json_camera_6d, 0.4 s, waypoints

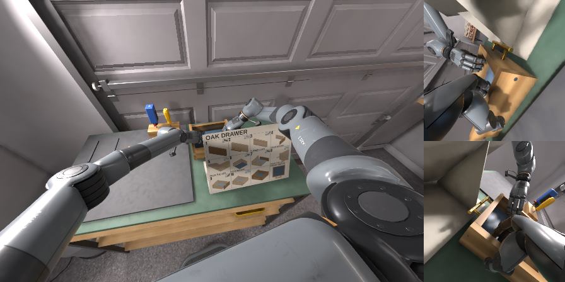R 119 -20 848, 1 65 76, -97 18 -14, 39, tips 17 19 123, 26 74 125, 6 74 124, -15 74 121. L -111 4 837, -9 16 98, -98 15 -11, 38, tips 17 -19 123, 26 -74 125, 6 -74 125, -15 -74 121. Base. Camera 688, 0 -66 -75
{"right": {"position": [0.119, -0.020, 0.848], "rotation": [0.235, 0.735, -0.637, -0.972, 0.185, -0.145], "gripper": 0.039, "thumb": [0.017, 0.019, 0.123], "index": [0.026, 0.074, 0.125], "middle": [0.006, 0.074, 0.124], "ring": [-0.015, 0.074, 0.121]}, "left": {"position": [-0.111, 0.004, 0.837], "rotation": [0.163, 0.976, -0.143, -0.982, 0.147, -0.115], "gripper": 0.038, "thumb": [0.017, -0.019, 0.123], "index": [0.026, -0.074, 0.125], "middle": [0.006, -0.074, 0.125], "ring": [-0.015, -0.074, 0.121]}, "base": [0.000, 0.000, 0.000]}

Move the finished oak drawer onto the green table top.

{"right": {"position": [0.151, -0.106, 0.739], "rotation": [0.235, 0.735, -0.637, -0.972, 0.185, -0.145], "gripper": 0.039, "thumb": [0.017, 0.019, 0.123], "index": [0.026, 0.074, 0.125], "middle": [0.006, 0.074, 0.124], "ring": [-0.015, 0.075, 0.121]}, "left": {"position": [-0.147, -0.045, 0.732], "rotation": [0.163, 0.976, -0.144, -0.982, 0.148, -0.115], "gripper": 0.038, "thumb": [0.017, -0.019, 0.123], "index": [0.026, -0.075, 0.125], "middle": [0.006, -0.074, 0.125], "ring": [-0.015, -0.074, 0.121]}, "base": [0.000, 0.000, 0.000]}
